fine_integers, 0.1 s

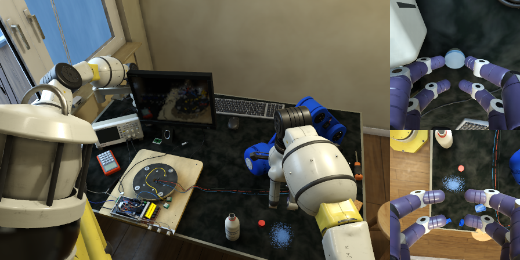R 739 107 272, 0 0 -100, 67 75 0, 37, tips 29 -31 211, 29 31 211, -29 32 211, -29 -32 211. L 618 1046 43, 21 -12 -97, 49 87 0, 41, tips 29 33 235, 29 -34 235, -29 -23 231, -29 22 232. Camera 223 -358 1202, 31 67 -67, 86 -49 -10
73868,10744,27173,-11184,-29344,-27,3702,2936,-3131,21051,2948,3131,21066,-2948,3152,21104,-2948,-3157,21050,61798,104566,4343,7289,28117,-922,4145,2942,3273,23481,2948,-3431,23509,-2948,-2269,23138,-2948,2165,23150

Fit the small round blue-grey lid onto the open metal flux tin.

73868,10733,27180,-11185,-29342,-27,3734,2938,-3069,21003,2948,3160,21081,-2948,3159,21127,-2948,-3157,21077,61779,104560,4169,7283,28121,-917,2700,2942,2327,23193,2948,-2168,23157,-2948,-2240,23126,-2948,2137,23139
